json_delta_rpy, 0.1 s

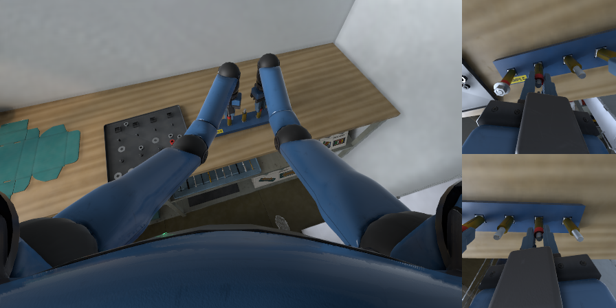R 693 -147 90, 0 0 -100, 49 -87 0, 20. L 649 -3 89, 0 0 -100, -14 -99 0, 19. Base. Camera 95 -1 756, 47 -1 -88, -2 -100 0

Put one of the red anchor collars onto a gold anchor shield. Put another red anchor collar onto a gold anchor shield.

{"right": {"grip": 0.35}, "left": {"grip": 0.34}}
